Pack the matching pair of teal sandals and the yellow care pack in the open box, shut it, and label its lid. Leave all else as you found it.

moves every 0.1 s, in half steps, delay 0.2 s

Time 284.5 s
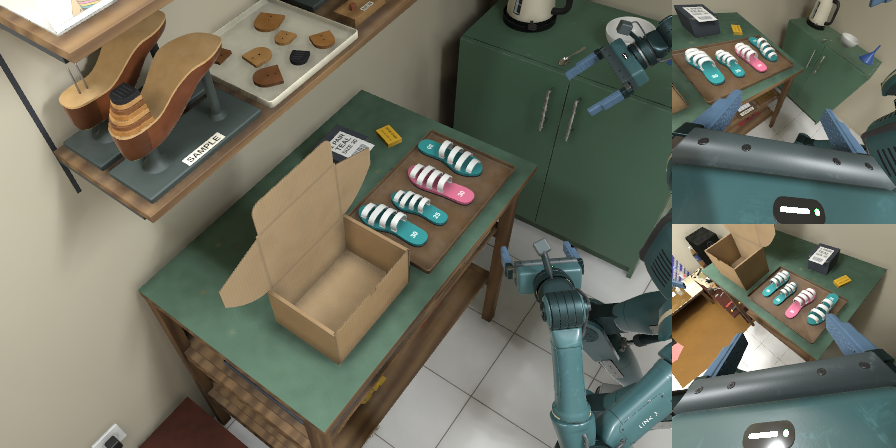C550 R615730530418556489483493598110e715739567 L577754442502542591600495500110e588793352

hold
R500496500 L500496500
R500486500e500486500 L500486500e500486500
R500472500e500472500 L500472500e501470498
R500458500e500458500 L500458500e500458500
R500448500e501450498 L500450500e496452502
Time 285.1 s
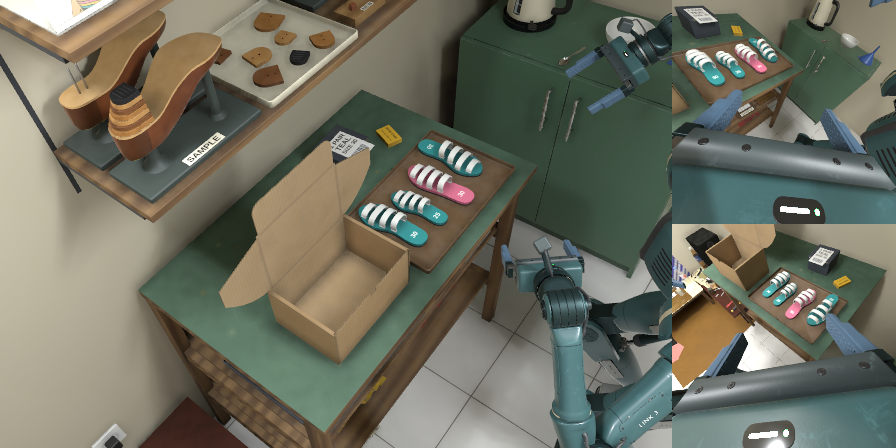C550 R615726530418556489483493598110e715735566 L577750442502542591600495500110e588790352

R500448500e502450497 L500450500e496452502
R500456500e501456498 L500456500e497456500
R500460500e500460500 L500458500e499460502
R500460500e500460500 L500458500e500460500
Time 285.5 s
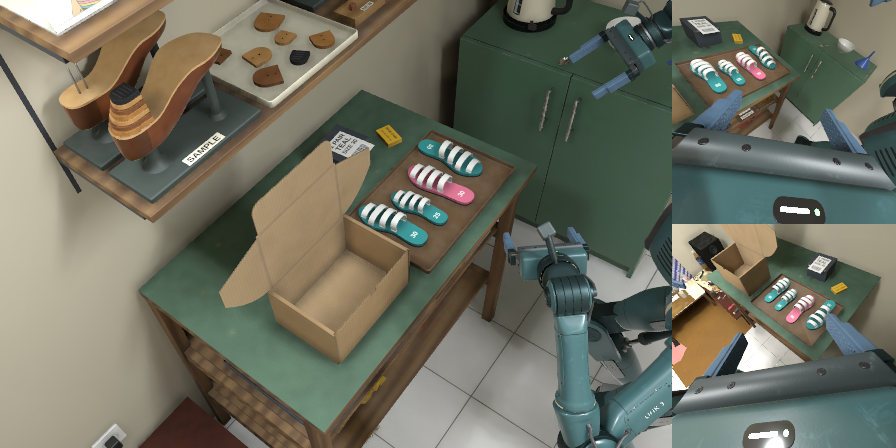C550 R615716530418556489483493598110e715725566 L577740442502542591600495500110e587780352

R500460500e500460500 L500458500e500460500
R500460500e500460500 L500462500e501460498
R500462500e499462502 L500462500e503462500
R500458500e500458500 L500458500e500458500
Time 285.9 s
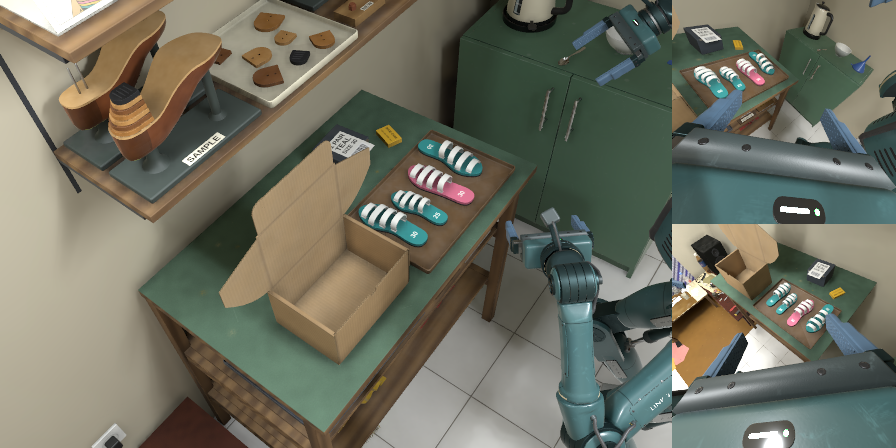C550 R615707530418556489483493598110e715716566 L577731442502542591600495500110e587771352

R500460500e500458500 L502458501e500458500
R500462500e499462502 L500462500e503460500
R500470500e498470506 L500472500e508468496
R500484500e498484503 L500484500e507482498
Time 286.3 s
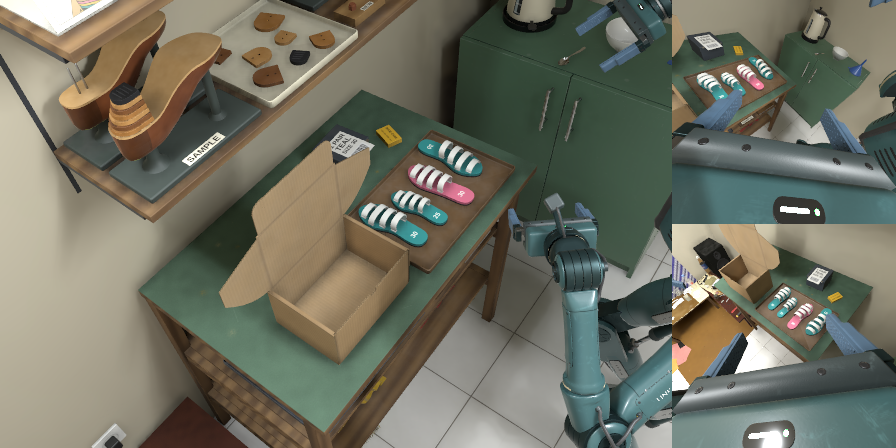C550 R615699530418556490483493598110e715708566 L577723442502542591600495500110e588762352

hold
hold
hold
hold
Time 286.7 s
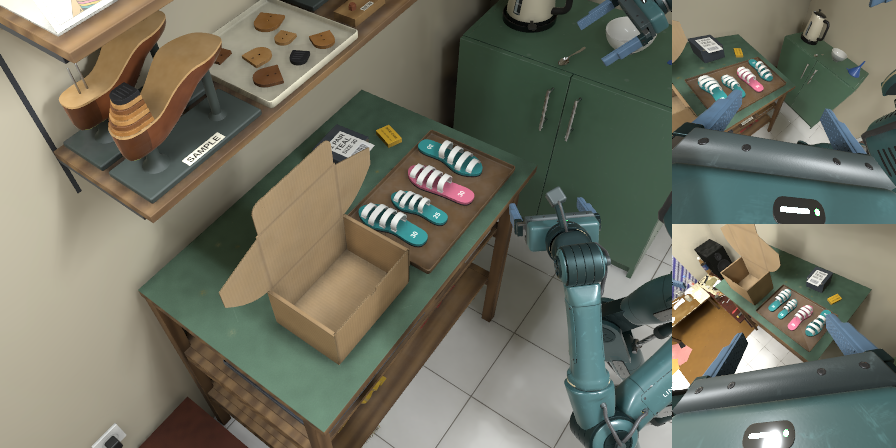C550 R615697530418556489483493598110e715706567 L577721442502542591600495500110e589760352

R500500500500500500468 L500500497500500500468
R499504504499500502500 L494506488497498500500
R497512510499502504500 L488516473496496499500
R494528521498504509500 L477532450491492498500
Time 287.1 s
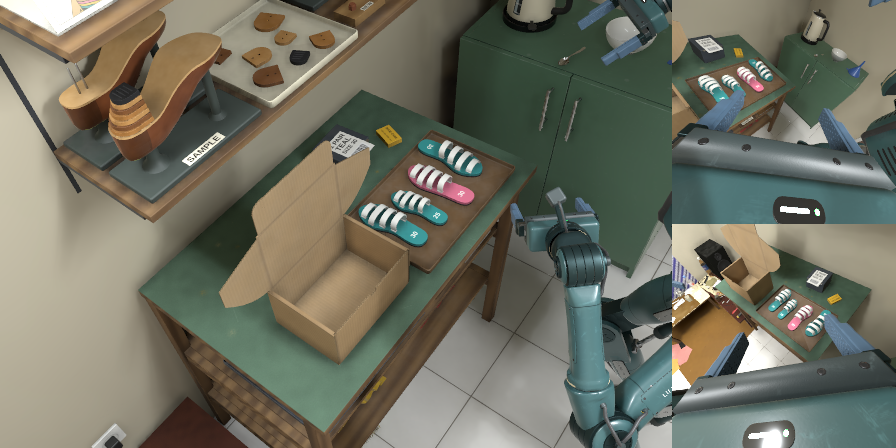C550 R615697531418556489483493598093e715707567 L576722440501543590600496501091e589760351

R493542530499504512500 L470544430487488498500
R492548534498506513500 L465550419482486497500
R492546531498506513500 L462552417482484497500e551508455
R493534522500504510500 L462554414481484498500
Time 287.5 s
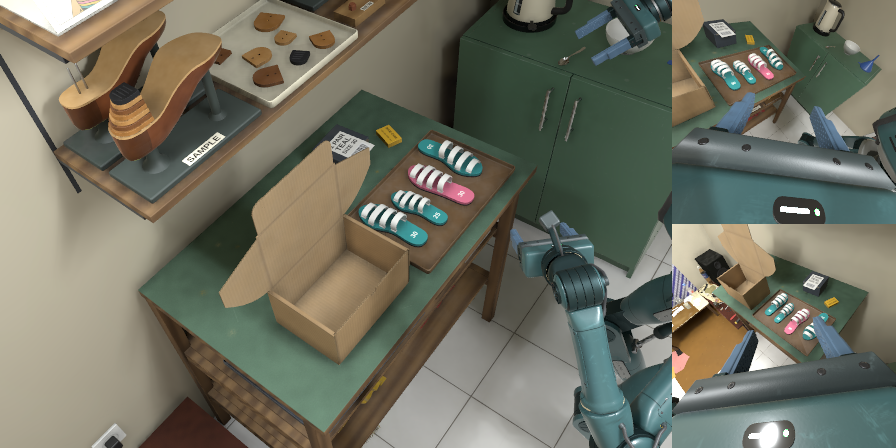C550 R614705536414549491486493599078e709726572 L571730428496550586599494508078e598761341

R496520515501504506500 L460556413481484498500
R500508507 L460556410481486498500
L460556410481484498500
L460556410481484498500
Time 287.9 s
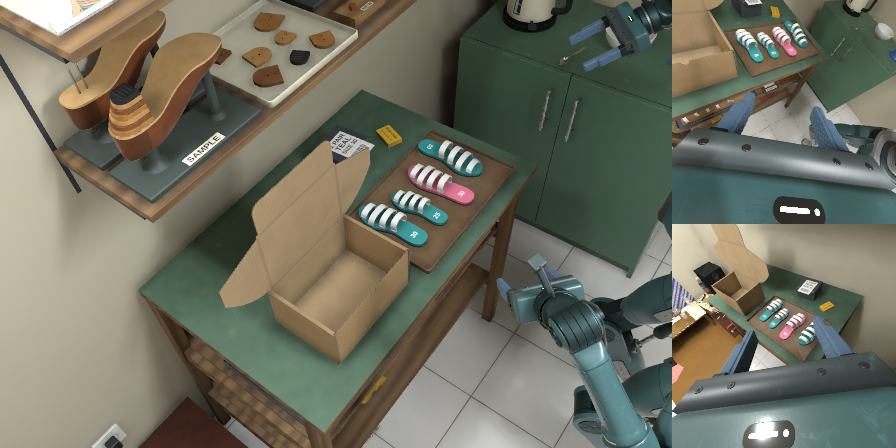C550 R613710539411545493489493599078e704740572 L562741409487561578598495520078e608763334

R500500500 L461556411482484497500
L461554411482484497500e528512493
L463554413482486497500e529498484
L463552415481486498500e532484474
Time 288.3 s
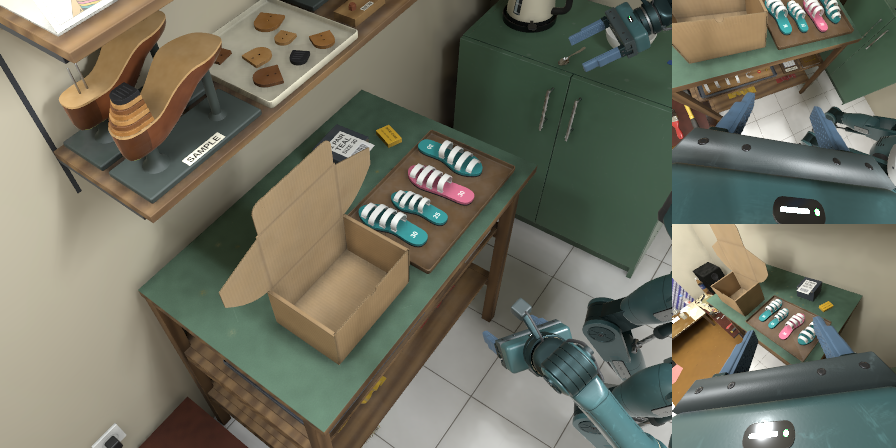C550 R613710539411545493489493599078e704740572 L554753390480570568595496532078e615766331

L465548419483486500500e526484479
L474536438488488499500
L484524461491492498500
L492512481
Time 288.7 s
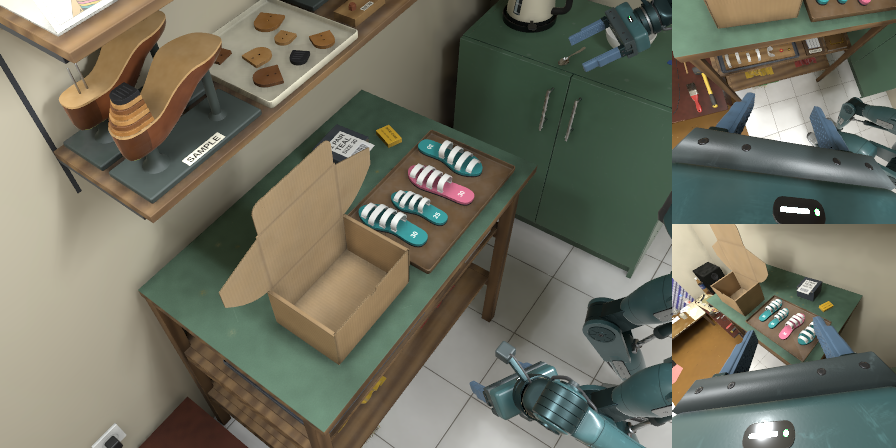C550 R613710539411545493489493599078e704740572 L547763373475578557591499541078e620763327

hold
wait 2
R499502502
R494510508497502498500
R488526519493506492500
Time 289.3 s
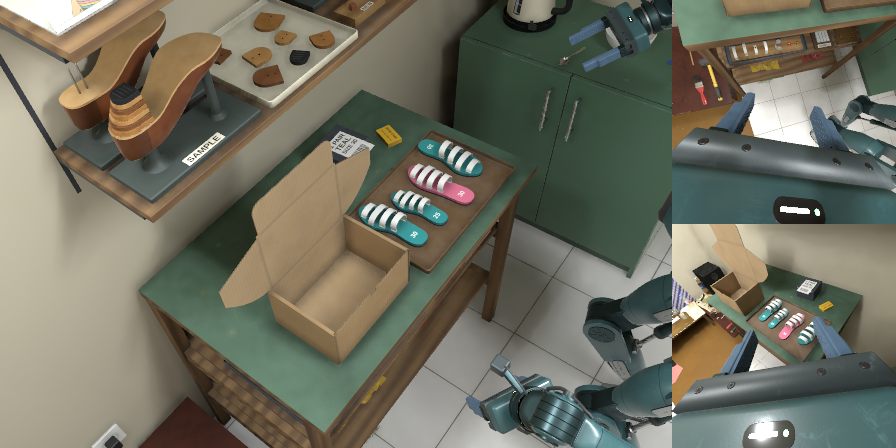C550 R613710539411545493489493599078e704740572 L546764372474579556591500542078e621763327

R479546532491512486500e490520500
R473568540487518480500e477530498
R468588543485520476500e472538494
R468606543484522471500e473540492
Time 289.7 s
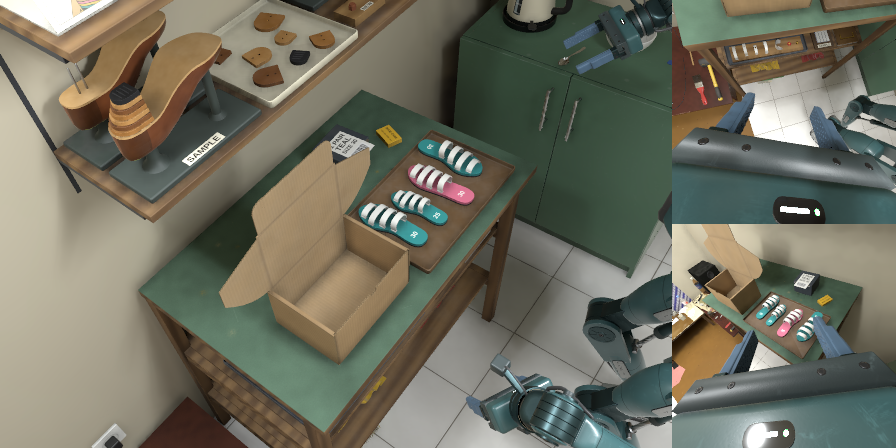C550 R609720545415553497497500600078e702744572 L546764372474579556591500542078e621763327

R469622539486524465500e469542492
R471632528489524462500e463544490
R475634516491522461500e461544489
R482628507495520464500e462540487
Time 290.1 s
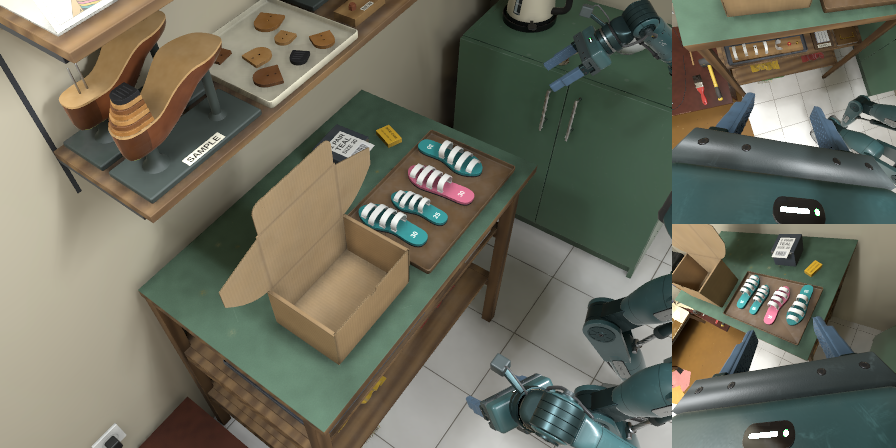C550 R602742552428570502512509599078e695754570 L546764372474579556591500542078e621763327

R488620499499518464500e464536485
R495606494501514468500e465530484
R497586490505510474500e471526486
R500566490506508479500e476520489
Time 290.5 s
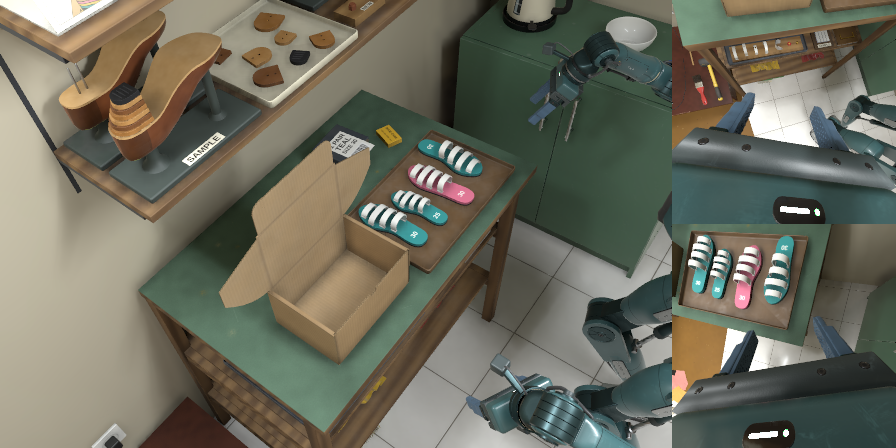C550 R599768553450586508527507596078e687762567 L546764372474579556591500542078e621763327

R502542491502506487500e483514492
R501522496502502494500
R501506498501500498500
hold
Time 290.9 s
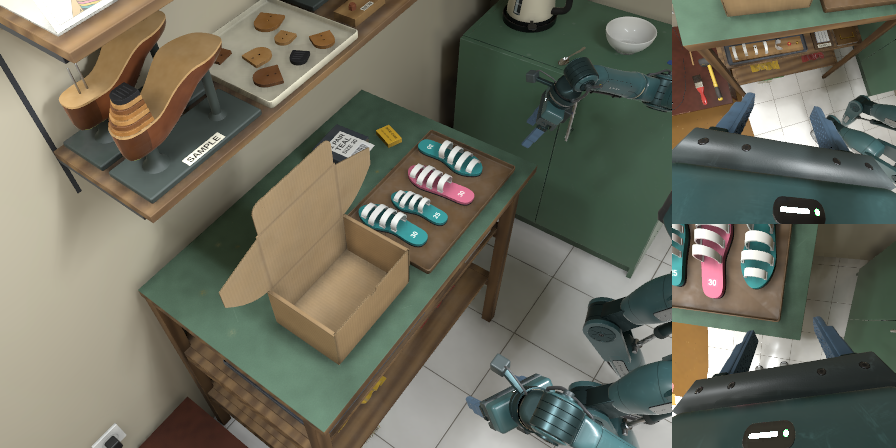C550 R599781551462592512533501594078e683765565 L546764372474579556591500542078e621763327

hold
hold
B501501499
B505504496
B512509492
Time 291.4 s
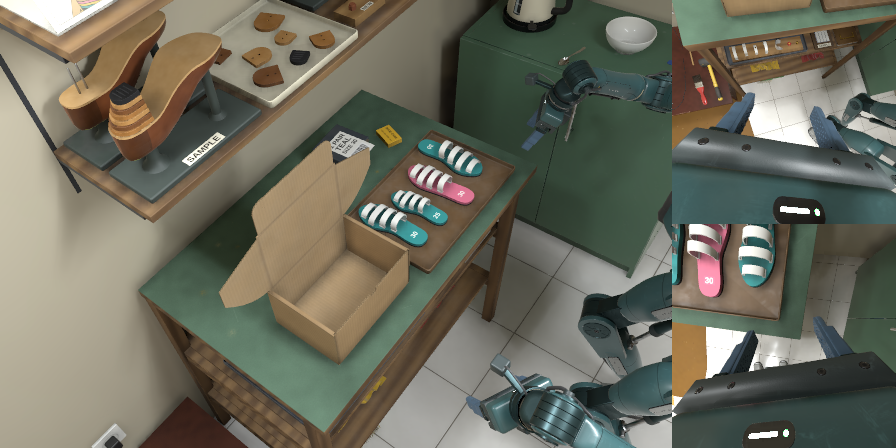C550 R599781551463592513533500594078e683765565 L546764372474579556591500542078e620763327

B520515487
B527520482
B534524477
B539528474
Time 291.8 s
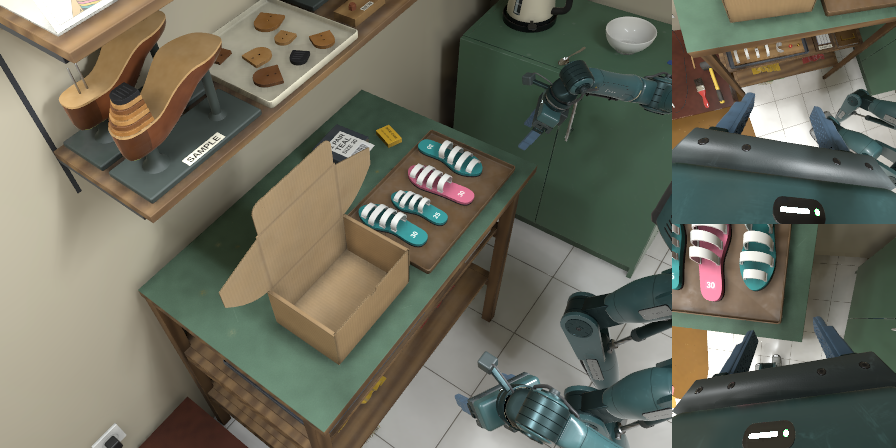C550 R594781551463592514536500593078e679765562 L535764374476579557592500539078e607763326

B543531471
B547533468
B549535467
R499502502 B550535466
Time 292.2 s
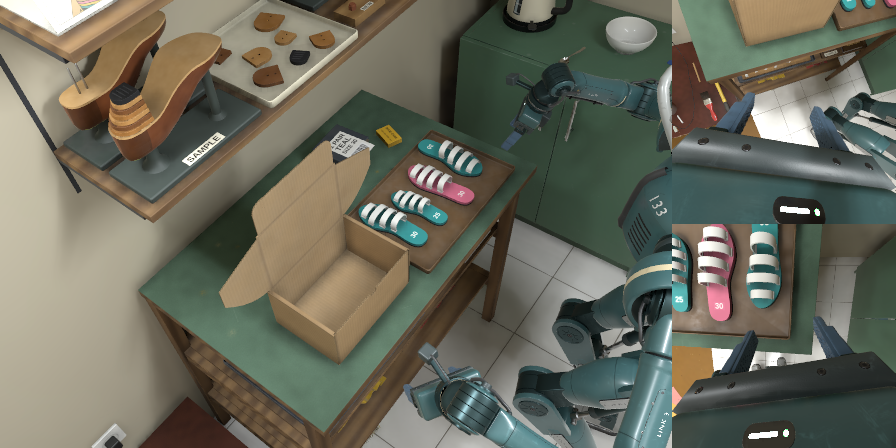C550 R584781552464592517543500590078e668765556 L512764380480579558595500532078e577763327

B550535466
B549534467
B546533469
B542531471
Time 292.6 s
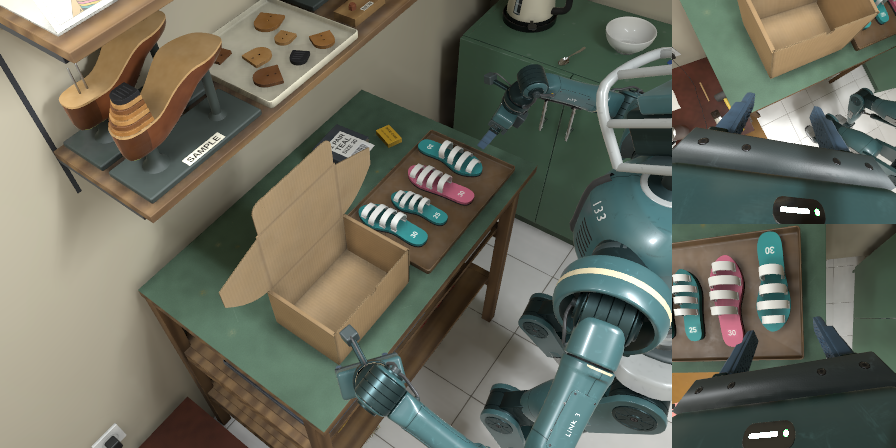C550 R569781555466592521553500585078e655765550 L478764392487579560598500521078e541763332

B538528474
B533524478
B526519482
B519514487
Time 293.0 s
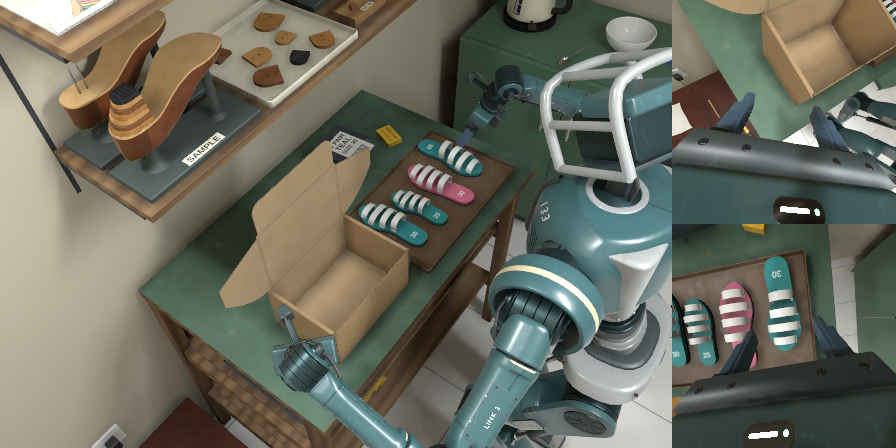C550 R559781558468592523559500581078e643765547 L457764401491579561599500514078e513763337

B512509492
hold
hold
hold
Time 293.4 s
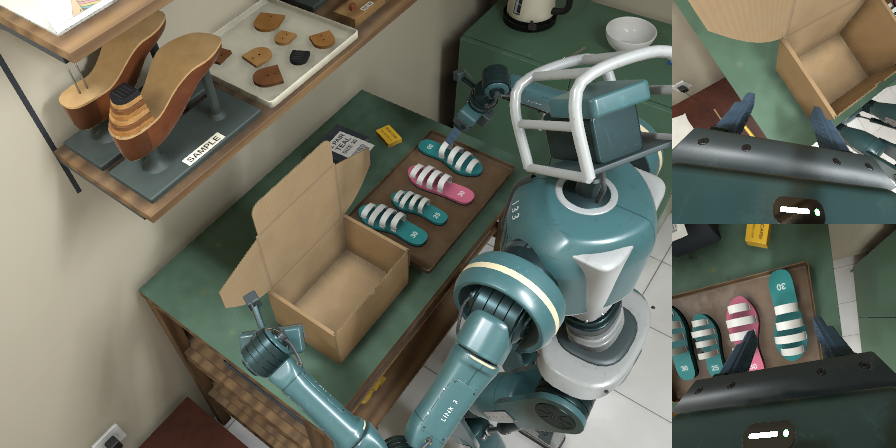C550 R555781560469592524561500579078e639765546 L447764406494579561599500511078e503763340

hold
hold
hold
hold
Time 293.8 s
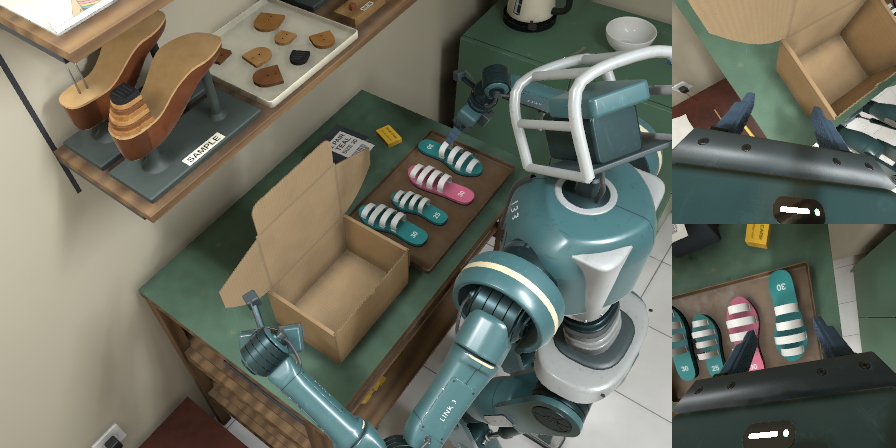C550 R555781560469592524561500579078e640765546 L448764406493579561599500511078e504763340

R499506502
R496512505500500500494
R494522508498498499500
R492532511
R490538513
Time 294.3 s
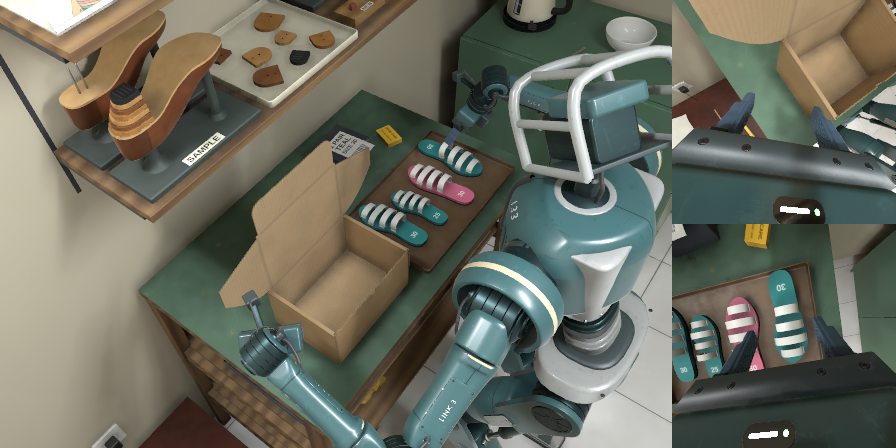C550 R554783560469592524561500579072e640766545 L448764406493579561599500511078e504763340

R490538513498498499500
R493528510
R495518506
R498508503
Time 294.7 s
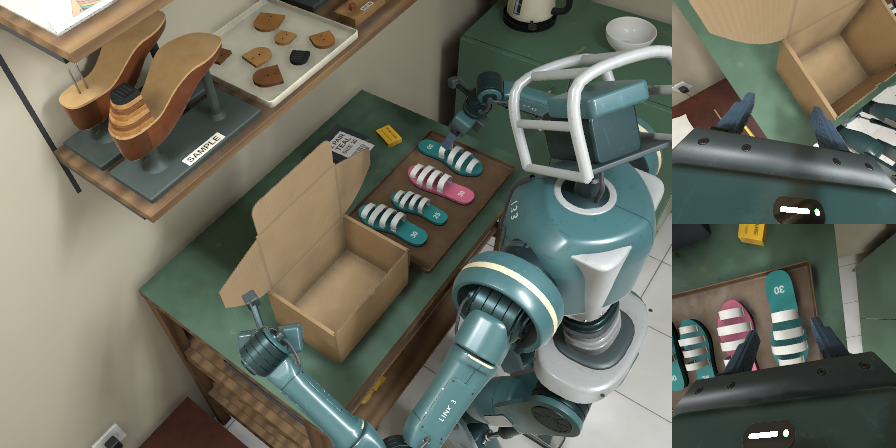C550 R553791563469593522560500580072e640767544 L448764406493579561599500511078e504763340

hold
hold
R498510503
R494522505
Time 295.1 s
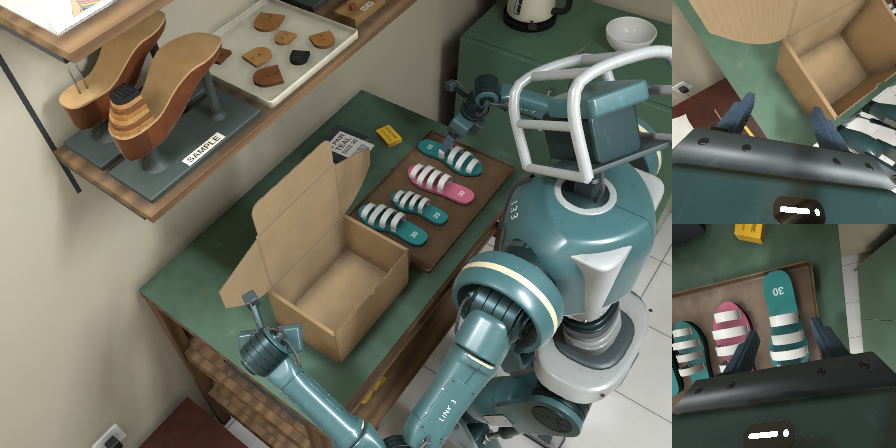C550 R552792563469592522560500580072e640768544 L448764406493579561599500511078e504763340

R488538509
R483550512
R485552514
R486546512500500500489
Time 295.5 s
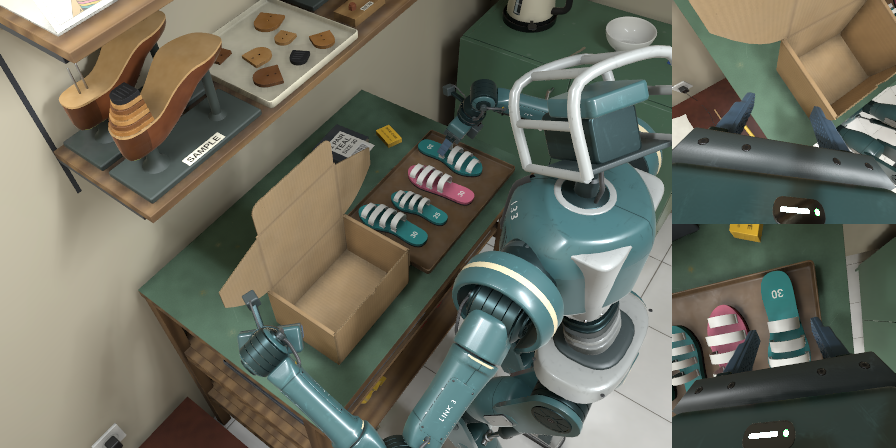C550 R549801566470593522560500580072e638770543 L448764406493579561599500511078e504763340

R490532507
R492520504
hold
hold
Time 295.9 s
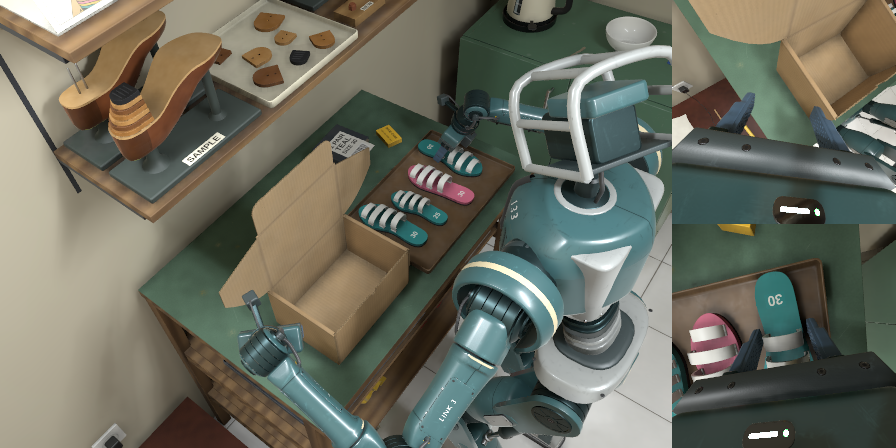C550 R548807567470593522560500580061e637772541 L448764406493579561599500511078e504763340

hold
R500500500500500500476
hold
R499502502
hold
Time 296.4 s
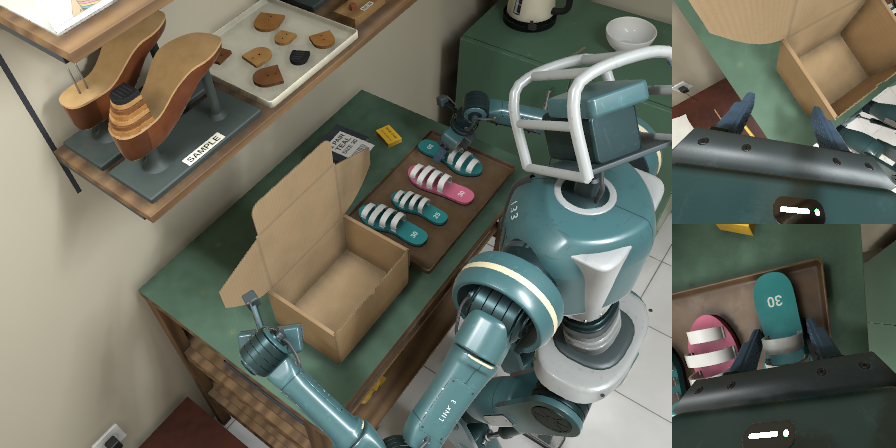C550 R547807567470593522560500580053e637773541 L448764406493579561599500511078e504763340

hold
hold
hold
hold
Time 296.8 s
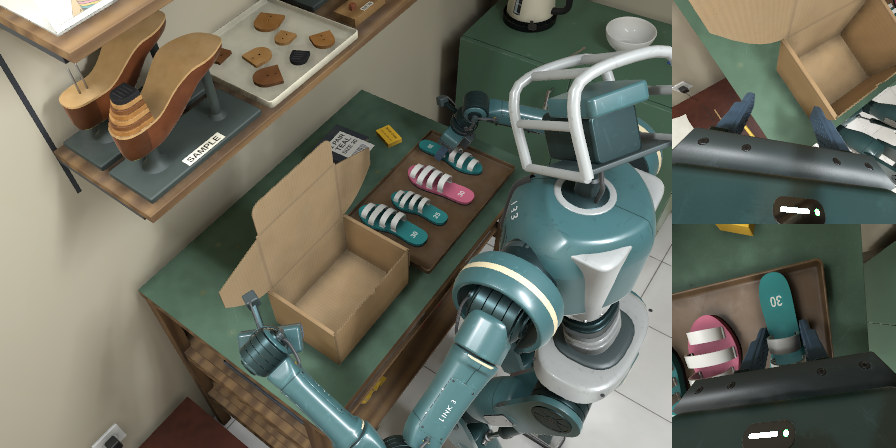C550 R547807567470593522560500580041e637773541 L448764406493579561599500511078e504763340

hold
R500490500500500500496
R502478497
R504456491503496500500
R506438482503490500500
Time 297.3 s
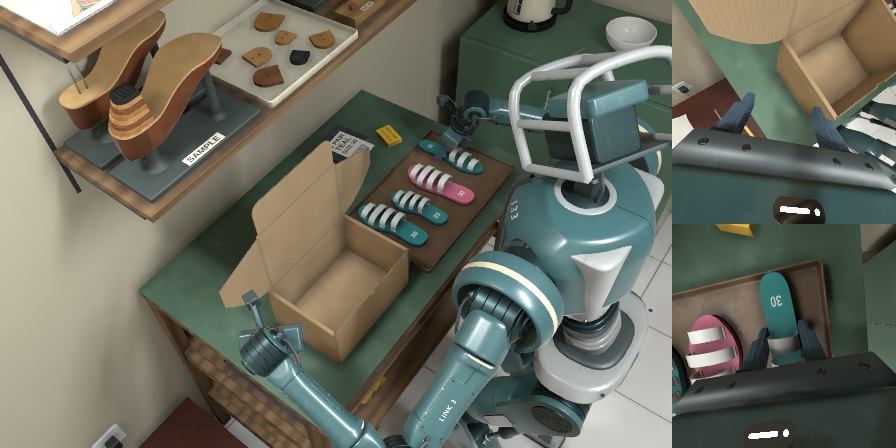C550 R547805567469593522560500580039e637772542 L448764406493579561599500511078e504763340

R503430465503482500500
R498430446504474501500
R487436428506470502500e480496507
R474444418507468500500
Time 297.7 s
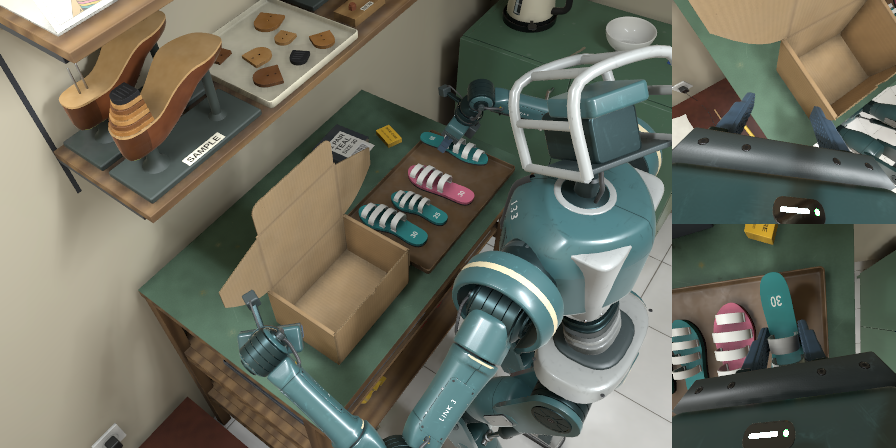C550 R548790558466592521547497588039e637768544 L448764406493579561599500511078e504763340

R464456411506468499500
R458460409504468501500e438494509
R453464410504468501500e435482514
R450468410504468501500e430472517
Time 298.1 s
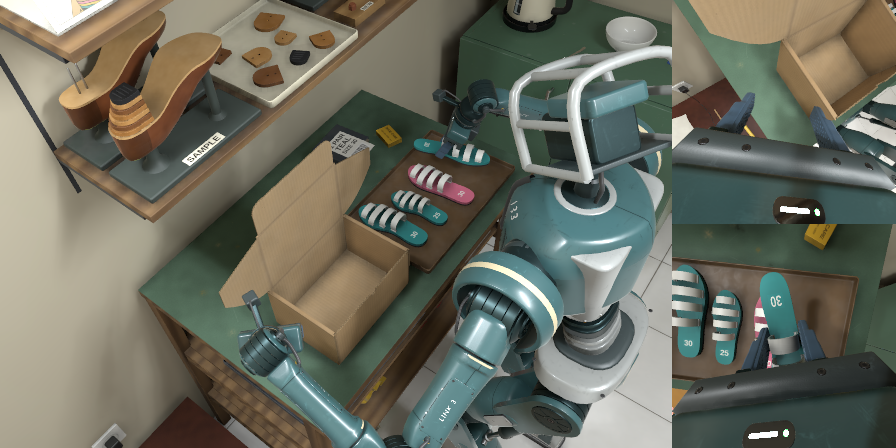C550 R541781542462591517528494596039e627768546 L448764406493579561599500511078e504763340

R449472407504468501500e425470514
R448472406504468501500e418468509
R445474407504470501500e415462504
R442476407506470502500e409470492
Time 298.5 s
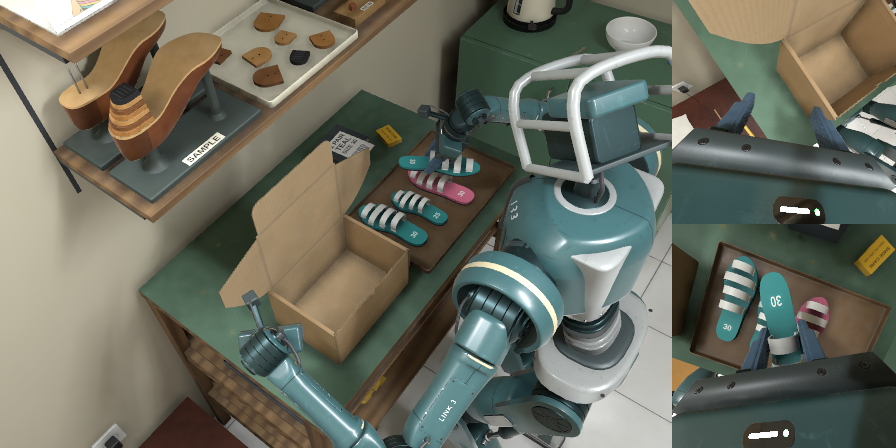C550 R530775522458590512505489599039e610762549 L448764406493579561599500511078e504763340

R442478407506468502500e409468485
R442478407504468501500e410464480
R440480410504468501500e413472470
R438482409504468501500e412482457
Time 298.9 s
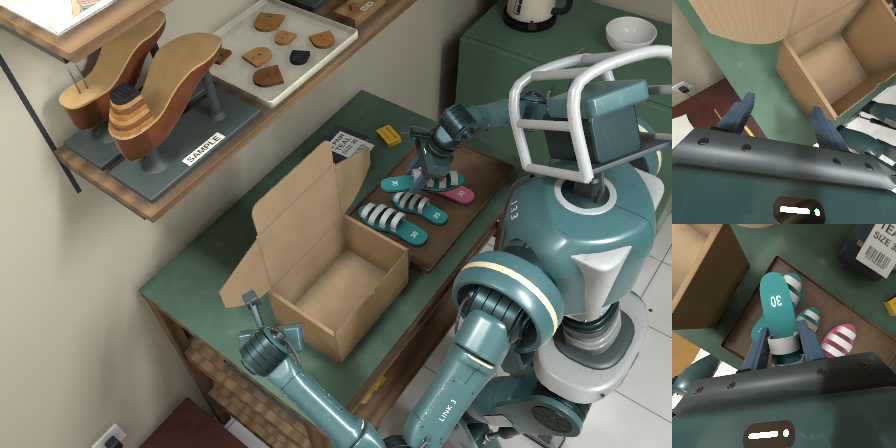C550 R517770503456589506483485597039e591754547 L448764406493579561599500511078e504763340

R438484409506470502500e417480453
R438484409506470502500e421478449
R437484411506468502500
R436486412504468501500
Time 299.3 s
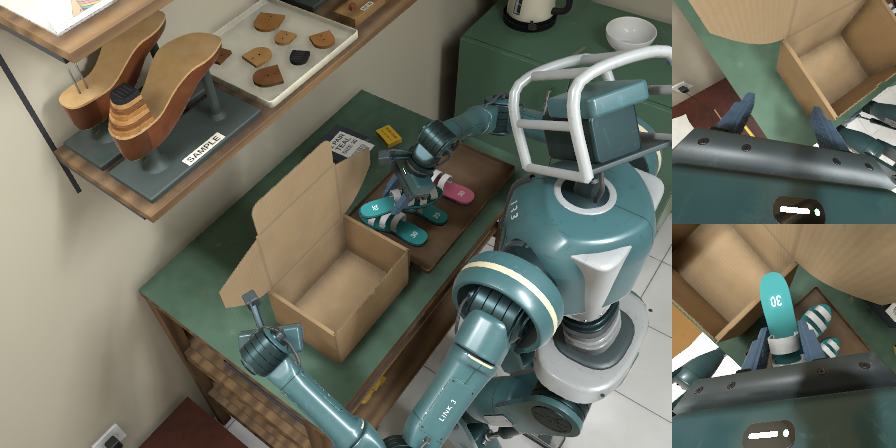C550 R504767484455589500461480590039e573750537 L448764406493579561599500511078e504763340

R435488414503470502500
R433490415503472502500
R434494418506472502500
R433496423506470502500
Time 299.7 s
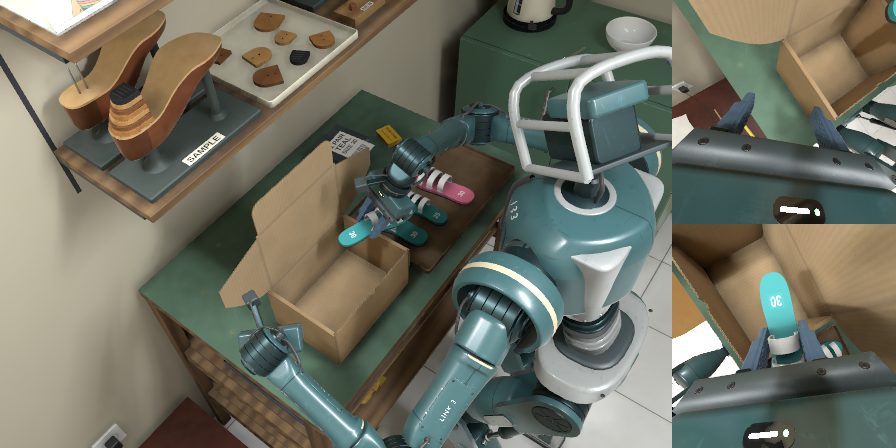C550 R488764463455589493441476577039e559744524 L448764406493579561599500511078e504763340

R431502431503472502500
R433506443503474502500
R444508461503480502500
R462508477502488501500
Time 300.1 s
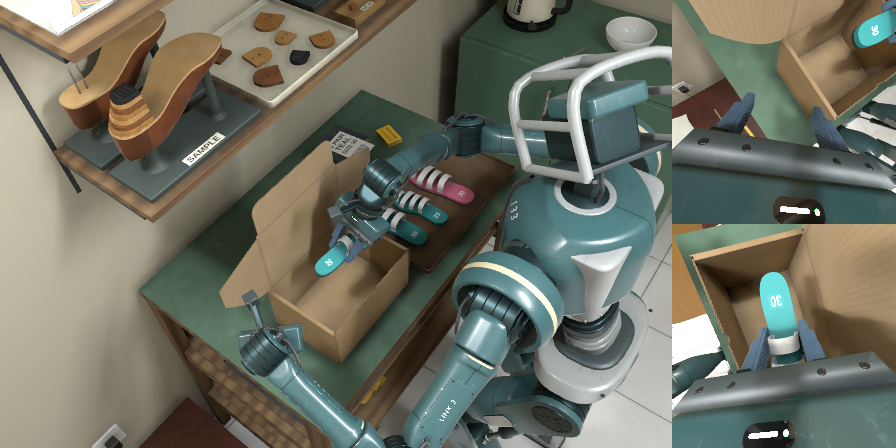C550 R476765451456589488428473564039e550739509 L448764406493579561599500511078e504763340

R482504491500494500500
hold
R499500502
hold
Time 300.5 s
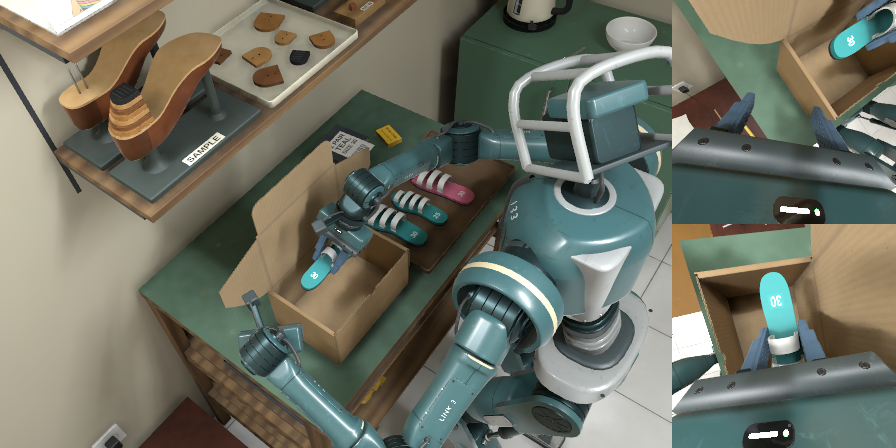C550 R471766448457589486424473559039e548738504 L448764406493579561599500511078e504763340

R499502502
R496512505
R492526507e502520497
R486550509
R482570511500498500500
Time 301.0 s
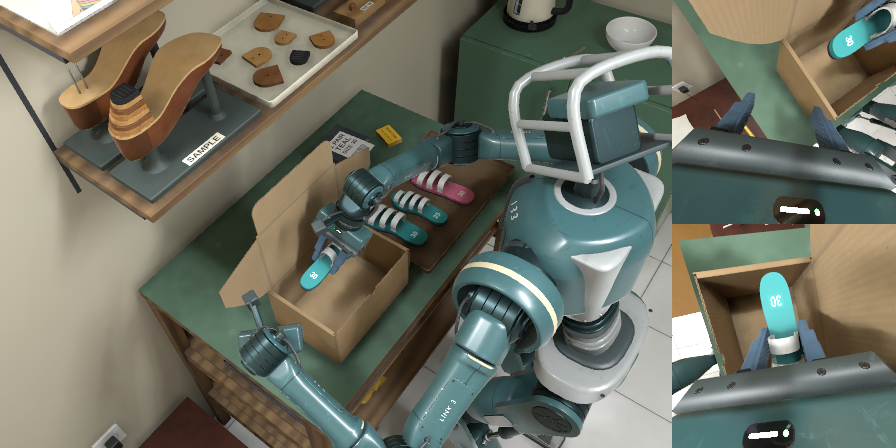C550 R470768448457589486424472559039e548740504 L448764406493579561599500511078e504763340

R478582513
R478584516
R484578511
R491570506
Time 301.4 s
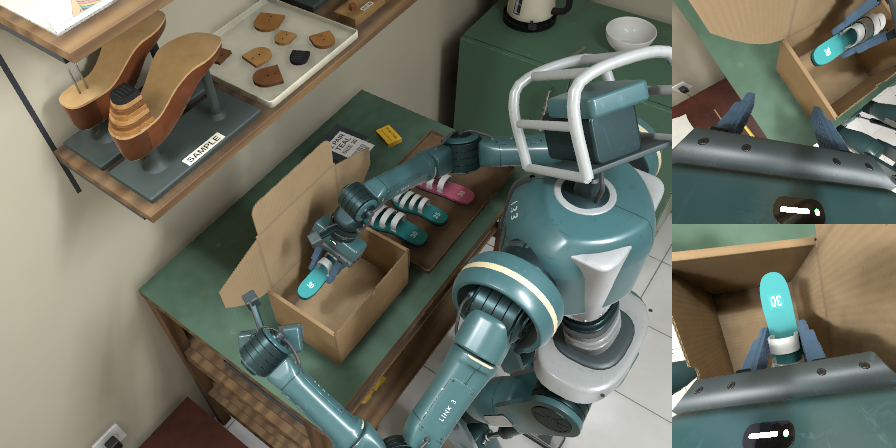C550 R465785451457589486424473558039e549747503 L448764406493579561599500511078e504763340

R496560502
R500552500
R502540501
R502530501
